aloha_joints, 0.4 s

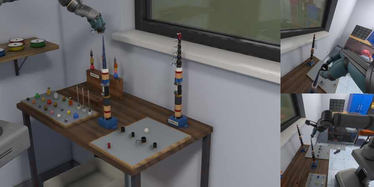R joints -44 39 -71 76 1 60 98, 578 -129 403, 46 -10 -88, -20 -98 0, 8, tips 13 24 104, 13 53 105, 5 37 57. Torso joints 563. Base. Camera -677 -905 748, 83 41 -38, 43 -90 -2
[-0.766, 0.689, -1.245, 1.331, 0.009, 1.050, 1.717, 0.10, 0.013, 0.024, 0.104, 0.013, 0.053, 0.105, 0.005, 0.037, 0.057, 0.563, 0.000, 0.000, 0.000]

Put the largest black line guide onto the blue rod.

[-0.709, 0.720, -1.212, 1.287, 0.032, 1.049, 1.711, 0.00, 0.013, 0.029, 0.103, 0.013, 0.048, 0.104, 0.005, 0.036, 0.056, 0.563, 0.000, 0.000, 0.000]
